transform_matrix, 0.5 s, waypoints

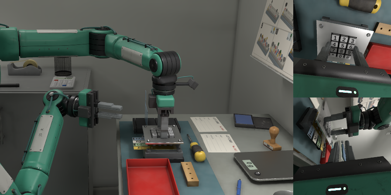R 514 44 135, 93 -37 -1, 0 -1 100, 16. L 649 18 86, 1 2 -100, 0 -100 -2, 58. Base. Camera 485 -1105 559, 10 95 -31, 100 -9 3
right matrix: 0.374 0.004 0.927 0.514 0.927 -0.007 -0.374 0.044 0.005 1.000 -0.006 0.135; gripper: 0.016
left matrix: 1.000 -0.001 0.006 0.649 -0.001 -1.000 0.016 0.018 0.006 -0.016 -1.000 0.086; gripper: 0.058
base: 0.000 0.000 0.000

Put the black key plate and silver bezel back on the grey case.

right matrix: 0.374 0.004 0.927 0.514 0.927 -0.006 -0.374 0.045 0.003 1.000 -0.006 0.135
left matrix: 1.000 -0.001 0.004 0.648 -0.001 -1.000 0.014 0.018 0.004 -0.014 -1.000 0.079; gripper: 0.049
